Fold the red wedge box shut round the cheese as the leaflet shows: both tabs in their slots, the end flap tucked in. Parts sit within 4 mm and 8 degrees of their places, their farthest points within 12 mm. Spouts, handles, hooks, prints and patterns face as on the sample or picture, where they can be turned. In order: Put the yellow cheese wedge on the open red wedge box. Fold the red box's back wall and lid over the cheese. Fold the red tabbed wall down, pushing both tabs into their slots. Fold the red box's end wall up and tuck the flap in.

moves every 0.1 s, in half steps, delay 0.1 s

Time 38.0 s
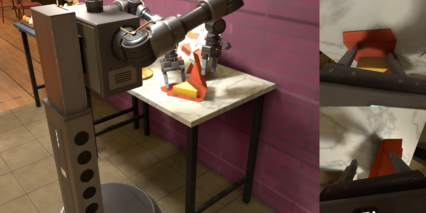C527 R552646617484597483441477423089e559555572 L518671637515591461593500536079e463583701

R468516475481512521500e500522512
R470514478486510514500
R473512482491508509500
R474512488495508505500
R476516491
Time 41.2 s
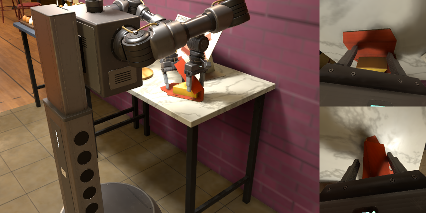C527 R539659611496600497425495434074e566563564 L518671637515591461593500536079e463583701

R505450507488500512500
R499448504488500514500
R490450500490500512500
R479458495491500509500
R468472491493500507500
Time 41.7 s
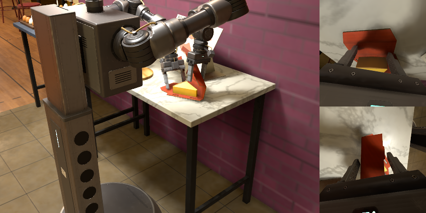C527 R538648612487599489426483435074e564556564 L518671637515591460593500536079e463583701

R464482487
R464494487
R468504489
R472516490
R476522491502498500500e501508504
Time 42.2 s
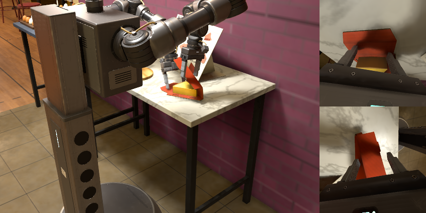C527 R529646608485598487426480436074e563556565 L518671637515591461593500536079e463583701

R481528493
R483530493504500497500
R485532494504500497500
R489532496504500497500
R495532497502500498500
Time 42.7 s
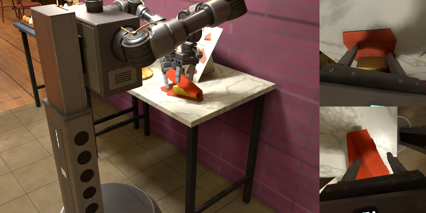C527 R524651607488599491426485435073e564559566 L518671637515591461593500536079e463583701

R498530498501500496500
R502528500501500496500
R502524500
R504518501
hold
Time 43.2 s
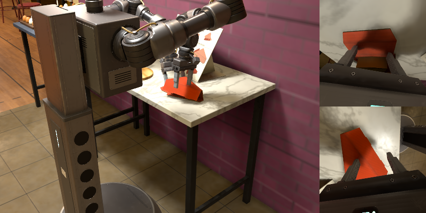C527 R523656606490599492426488434073e564562568 L518671637515591460593500536079e463583701

hold
R506504501500500500500
hold
hold
hold
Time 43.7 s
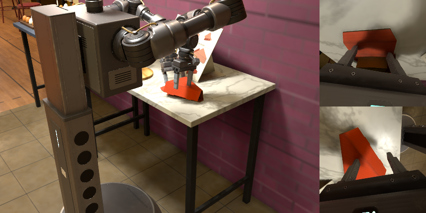C527 R523656606491599493426488434073e564562567 L518671637515591460593500536079e463583701

R509500505491504520486
R516494510481506537481
R527490516482506541500
R537490519485504533500
R553490526493502517507
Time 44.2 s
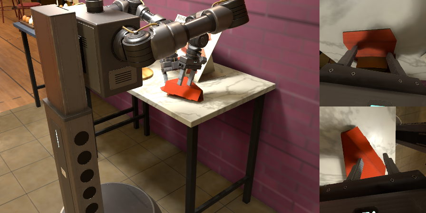C527 R528653609467593483430464439054e566565565 L518671637515591461593500536079e463583701

R564492533497500507517e487484518
R568498536500498500500
R566502534500498498517
R553508526498504498500
R539512518496512501505
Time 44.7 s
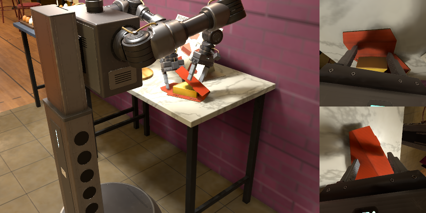C527 R541653616466592482429462440081e563563570 L518671637515591460593500536079e463583701

R523518507494522503500
R510518500495528505500
R499518494495526505500
R493516493495520505500
R493512495496510503500
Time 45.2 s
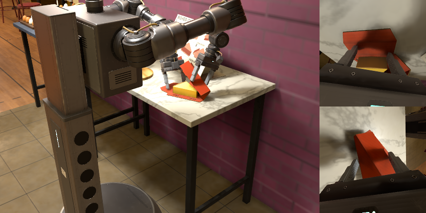C527 R542656615459590485421457456081e565568568 L518671637515591461593500536079e463583701

hold
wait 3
R504504501
R505504503
hold
hold
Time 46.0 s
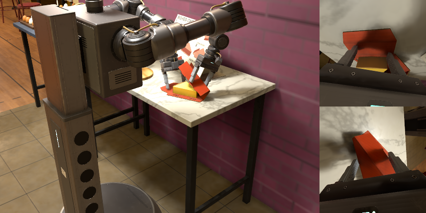C527 R542657615459590485421457457081e565569568 L518671637515591460593500536079e463583701

hold
R493500493500496498496
R486498486500490498492
R481498481498486498500
R483504480498484498495
R487508480496484501500
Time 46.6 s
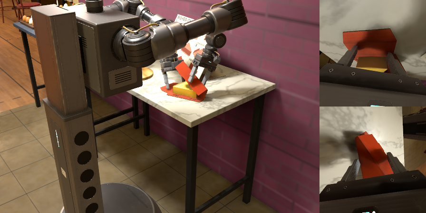C527 R539655613463591482424459450069e565567567 L518671637515591460593500536079e463583701

R489510481496484501496
R496510484494484501500
R498510486496482501497
R502512490496482503500
R503510491496482503500
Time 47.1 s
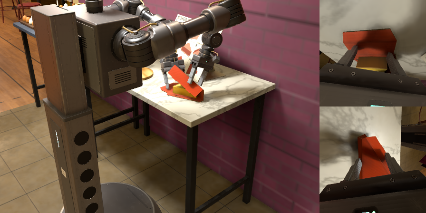C527 R537656611466591477431459440064e564566569 L518671637515591460593500536079e463583701

R503508495496488501497
hold
R502508498
hold
hold
R501510496502504498500
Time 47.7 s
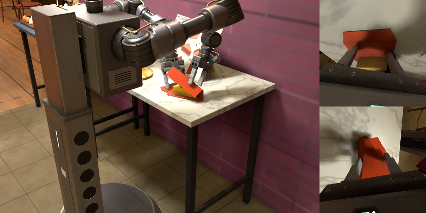C527 R538656611467591475434459437061e563565571 L518671637515591460593500536079e463583701

R503514495507506493496
R503516495510508488497
R503516493510506486500
R503518493512506484500
R505518495511504482500e507494483
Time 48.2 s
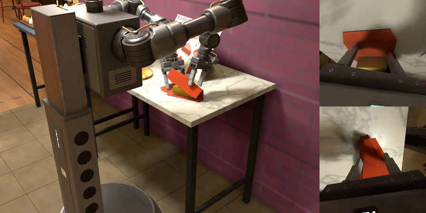C527 R538657611475596486428472436058e566565565 L518671637515591460593500535079e463583701

R508520499513502478500
R508522499512500474500
R506522499514500472500
R504522501512498472500
R504520501507498483500
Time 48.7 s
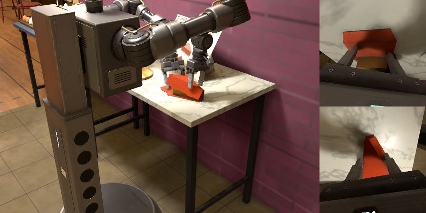C527 R538659611494600498424495435058e566563563 L518671637515591460593500535079e463583701

hold
R502514500498500500500
hold
hold
hold
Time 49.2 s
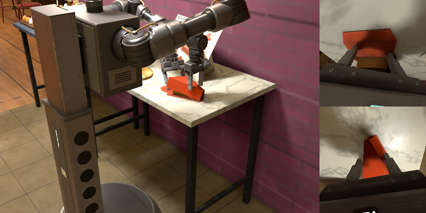C527 R539659611501600502425502434058e566562563 L518671637515591461593500535079e463583701

R501514496510514511500
R501516492521526521500
R500516488531534528500
R502518486528530524500
R502516488512518514500
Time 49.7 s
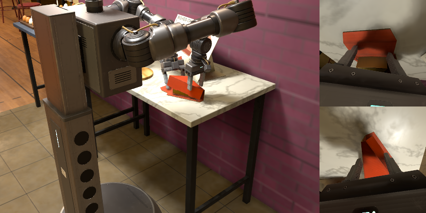C527 R538659611491598519415502447059e574570546 L518671637515591460593500535079e463583701

R502510500496502501500
R501504506478486489500
R502502510469476482500e463462599
R502500512466472477500e450456613
R502500512468474477500e446462607
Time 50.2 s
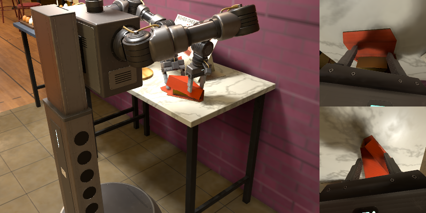C527 R539661610494599508418500442058e569565559 L518671637515591461593500535079e463583701

R499500508479482483500
hold
hold
hold
hold
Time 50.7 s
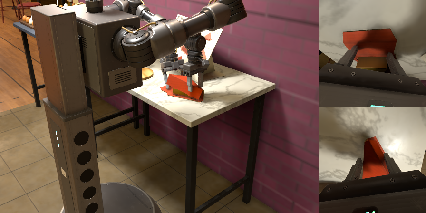C527 R538661610503600496425500434058e564562568 L518671637515591461593500536079e463583701

hold
R500496502488500516506
R498488500475500534510
R498484500468500543500
R498488502470500539497
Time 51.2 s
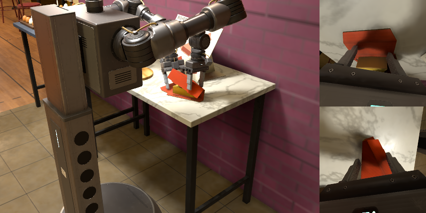C527 R538659610483597481427474436069e563564569 L518671637515591460593500536079e463583701

R496490501473502534500
R496492503478502530500e477506538
R496496501487502520500e484498525
hold
hold
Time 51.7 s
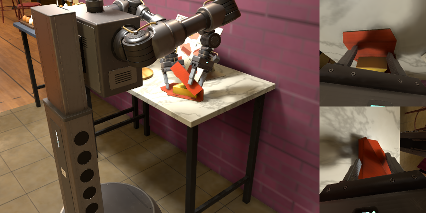C527 R538657611467589469432455442066e560565576 L518671637515591460594500535079e463583701

R500502500
hold
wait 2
R501508504497492496500
R503514508497484490500
R503518510494482489500
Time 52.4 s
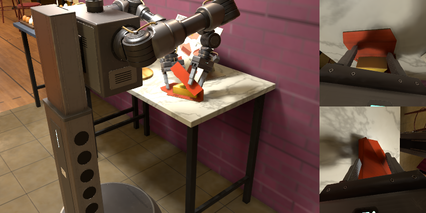C527 R538658611472590466434457438066e558564579 L518671637515591461594500535079e463583701

R505522507492486489497
R507524505489492492500
R508526501487496494500
R506528499484500498500
R504528499486502500500e471520535
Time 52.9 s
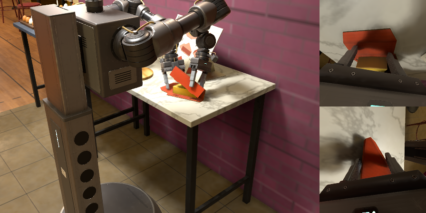C527 R540662612479588457434455440065e551566588 L518671637515591461594500535079e463583701

R500528500494504499500e485512519
R498522502501506496495e502500498
R498518502509506493500
R498518502513506490500
R498518502516504485500
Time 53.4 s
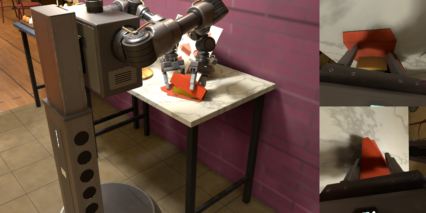C527 R540665612483591462429462440064e552566586 L518671637515591461594500535079e463583701

R498518500517502481500
R496518501519500477500
R494516499520498475500
R490516500524496472500
R490514500526496472500
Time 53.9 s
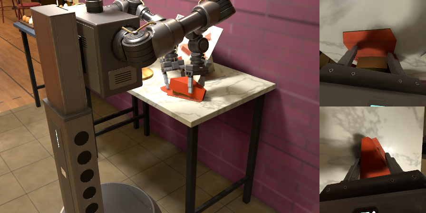C527 R539666612501597478424486437063e556563580 L518671637515591460594500535079e463583701

R492512499517496481500
R498508500
hold
hold
R502508502504498499505
R502510502506498499500
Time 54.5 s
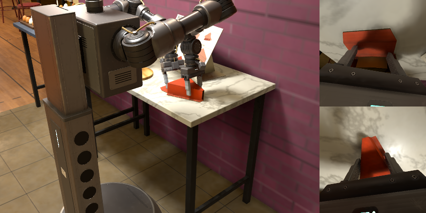C527 R538667612509599486424498435063e557563579 L518671637515591460594500535079e463583701

R502512502506498497500
R502514502
R502516502
R502520500
R502524500
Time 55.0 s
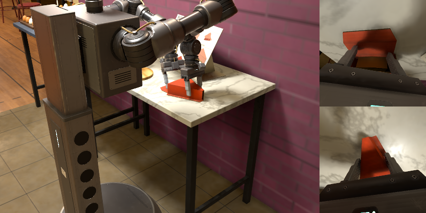C527 R538667612510599488424500435063e557563579 L518671637515591461594500535079e463583701

R502526500
hold
hold
R500522502507500507500 L502510500
R497518505514500514500 L501500504500500502460
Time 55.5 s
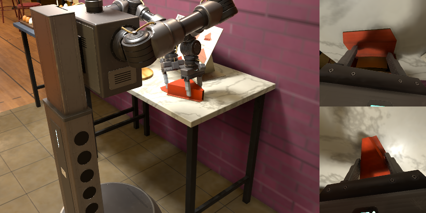C527 R538668612509599490425501434063e558563577 L518671637515591461594500535079e463583701

R495516507519500517500e537512450 L493490517505500503460
R495510507519500515500e533514452 L479482538513500504460
R495506507516502510500e521508466 L458484555530500510460
R497502505509502503505 L443494561545500517464
L439502562552500520500
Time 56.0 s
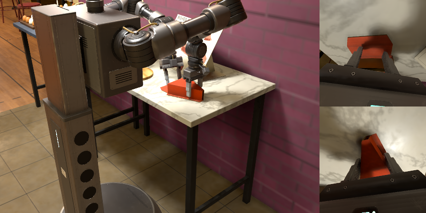C527 R537668613498600501425499434062e564564568 L512668645511596472594500535039e463575700

L442506557550500521500
L462516540534500513500
R500502502502502500505 L483524519
L497524505
L498518502
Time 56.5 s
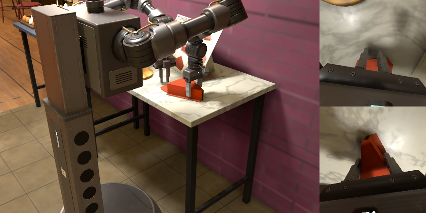C527 R537668613498600501425500434061e564564568 L503671654500600500594500535025e469572695

L500508500
hold
hold
L511502492e512494486
R500504502 L522500485500502500500
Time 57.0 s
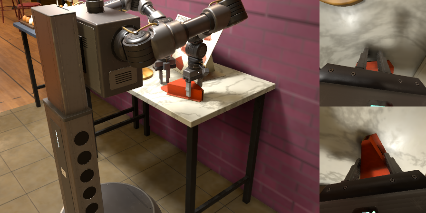C527 R537668613498600501424500434061e564564568 L503672655500600500594500535025e469572694

L522500485
R500504500502500500500
L504492497501500494500
L503486495504500485500
L505482495506498475500
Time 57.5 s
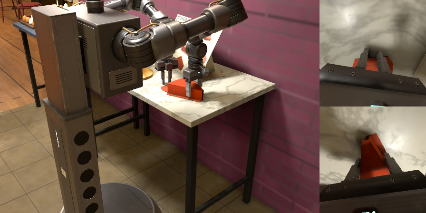C527 R537668613498600501424499435061e564565568 L506671653503600502594496535024e471570692

L507484491505492467500
L506488489505482465500
L506494489503474467500
L506500489498468474500
L504502487495466483500
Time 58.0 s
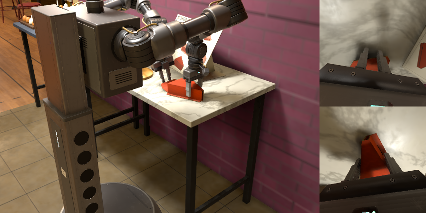C527 R537668613498600501424499435061e564565568 L506669652526596509585473546024e469570694

R498504502 L502502490495462491500
L501500492495460497500
L499500494496460501500
L497498496496462501507
L502492498500478490500e514488484
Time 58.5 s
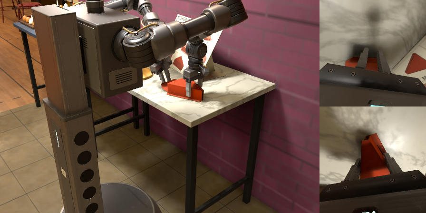C527 R537668613498600501424499434061e564565568 L506669651526595516562471573028e474571689

L506484499505494477509e507486491
R498504502502500500505 L510476498509506468500
R498504502502502500500 L512474498509512468500
L514474496511532476500
L517478493512552484500
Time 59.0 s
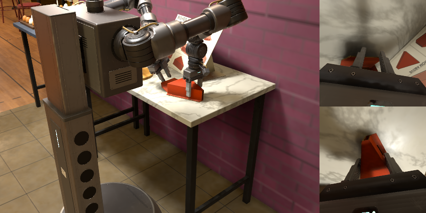C527 R537668613498600502425499434061e564565568 L507665651544587520557456569037e475569688

R498504502 L515484492511566490500
L515488490511570494497
L512490488514574498500
L512492484516576502495e432530555
L509496482517578505495e445514539
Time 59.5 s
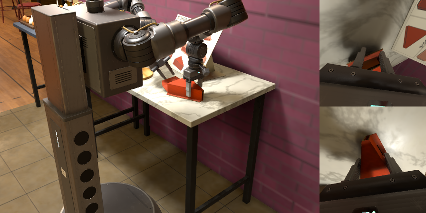C527 R537669613498600502424499435061e565565568 L511662649555584500581447524032e458577704

L509498482515578508495
L506500485514578510495
L502502486513574508495
L498504488511574508495
L496506488511572508495
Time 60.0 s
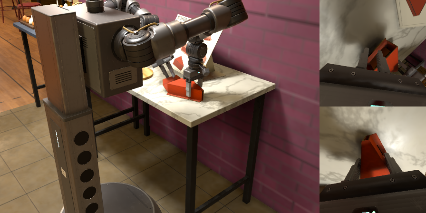C527 R537669613497600502424499435061e565565568 L512661645540589478579455458021e452577708

L497504492507562505495
L495502495502550502495e502492498
L499498496500532500495
L501496496500516500496
L503496495505506503497
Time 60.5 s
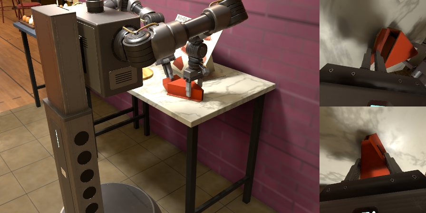C527 R537669613497600502424499434061e565565568 L511661643527591468559458431008e453576708

L502500498509502507497
L502506498521500517500
L500510500533498529500
L500512500542498534497
L500514500542500534500
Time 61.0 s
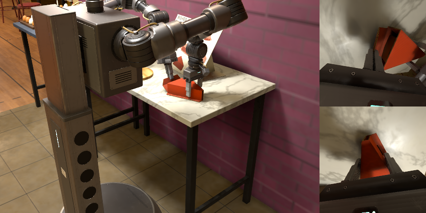C527 R537669613497600501425499434061e564565568 L511662643514597482562477425002e467568695

L498518502539500532500
L498518502534500527505
L498516502525500520500
L500510500516500514500
L500506500509498507500
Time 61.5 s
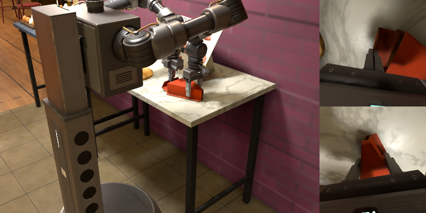C527 R537669613497600502424499435061e564565568 L511665643492599510563513424002e483566675

hold
hold
hold
hold
L500502502500500500514
hold
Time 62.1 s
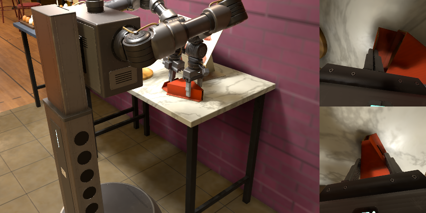C527 R537669613497600502424499434061e564565568 L511666643490599512564516424002e484566674

hold
L500500500
L500500500502500500504
L498498502
L495498507500500500500
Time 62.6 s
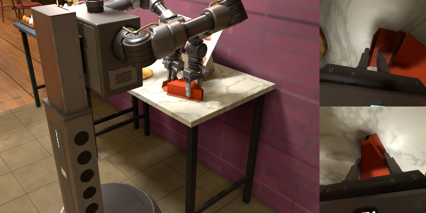C527 R537669613497600502424499434061e564565568 L511666643490599513564516425021e484566674

L493496509
L491490509
L493482509
L493476509500494498530
L492478513501482496500e486478512
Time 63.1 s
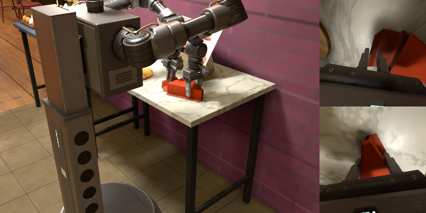C527 R537669613497600502424499434061e564565568 L510663645490599512564516425020e481563677

L491482518503462491500
L493490519504444489500
L495496519504434485500e481492523
L495500519504430485500e483486519
L495498519504428485500e483488519
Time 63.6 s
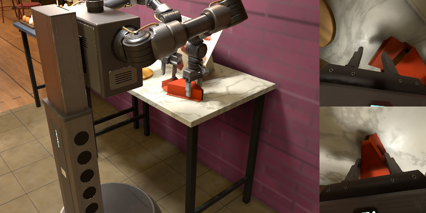C527 R537669613497600502424499434061e564565568 L508660649494599512589510455050e477560681

L493498519504428485500e483502523
L495500519504428483500e483506523
L495500519504428483500
L495508517504440487500
L496518513503462493500
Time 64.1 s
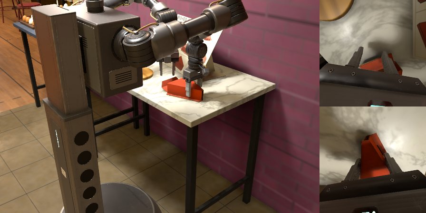C527 R537669613497600502425499434061e565565568 L506660654501599513598497519050e473561687

L497524507502482498500
hold
hold
hold
L504504497
